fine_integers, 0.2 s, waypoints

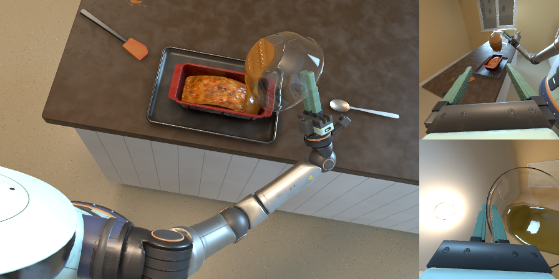R 503 -476 1190, 58 41 70, 49 51 -71, 10. L 348 201 1234, 44 -88 -16, -90 -44 -3, 80. Camera -8 -280 1995, 37 0 -93, 16 -99 6
50275,-47595,119010,-6992,4200,-7806,1017,34750,20100,123392,16738,-10811,14503,8000

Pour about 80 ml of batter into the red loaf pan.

50255,-46065,120131,-7539,3814,-8023,0,34685,20150,123439,16729,-10808,14511,8000
